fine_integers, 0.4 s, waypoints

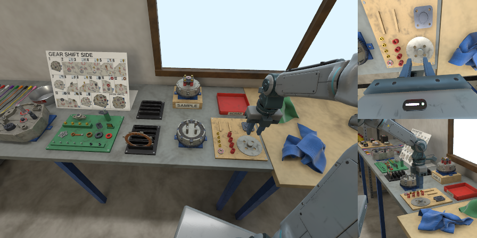R 494 37 108, 0 -1 -100, 30 -96 0, 30. Base. Head 21 46. Camera -1 178 617, 65 24 -72, 35 -94 0
49405,3713,10775,31010,4695,-62,2988,0,0,0,3585,8088

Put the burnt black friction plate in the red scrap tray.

47329,18545,13074,31081,4723,-87,2988,-1,0,1,3562,8089
